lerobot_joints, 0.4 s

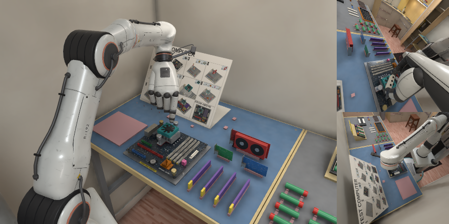R joints -31 33 73 -65 136 106, 544 208 129, 1 1 -100, -60 -80 -2, 29, tips 21 31 177, 21 100 178, 9 64 89, -15 60 79, -31 60 72. Torso joints 406. Base. Camera 65 -424 667, 49 67 -56, 79 -61 -4
{"j1.pos": -30.7, "j2.pos": 33.1, "j3.pos": 73.2, "j4.pos": -64.9, "j5.pos": 136.4, "j6.pos": 106.2, "grip.pos": 22, "thumb_x.pos": 21.3, "thumb_y.pos": 31.3, "thumb_z.pos": 176.7, "index_x.pos": 20.6, "index_y.pos": 100.0, "index_z.pos": 177.7, "middle_x.pos": 9.2, "middle_y.pos": 64.0, "middle_z.pos": 88.9, "ring_x.pos": -14.6, "ring_y.pos": 60.3, "ring_z.pos": 79.5, "little_x.pos": -31.3, "little_y.pos": 59.7, "little_z.pos": 72.2, "t1.pos": 405.6, "forward.pos": 0.0, "left.pos": 0.0, "turn_left.pos": 0.0}

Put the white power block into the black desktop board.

{"j1.pos": -17.3, "j2.pos": 29.9, "j3.pos": 79.6, "j4.pos": -56.9, "j5.pos": 136.2, "j6.pos": 120.1, "grip.pos": 10, "thumb_x.pos": 23.3, "thumb_y.pos": 59.6, "thumb_z.pos": 169.7, "index_x.pos": 24.6, "index_y.pos": 73.5, "index_z.pos": 170.3, "middle_x.pos": 9.2, "middle_y.pos": 64.0, "middle_z.pos": 88.8, "ring_x.pos": -14.9, "ring_y.pos": 60.8, "ring_z.pos": 79.0, "little_x.pos": -30.4, "little_y.pos": 59.0, "little_z.pos": 72.0, "t1.pos": 405.5, "forward.pos": 0.0, "left.pos": -0.1, "turn_left.pos": 0.0}
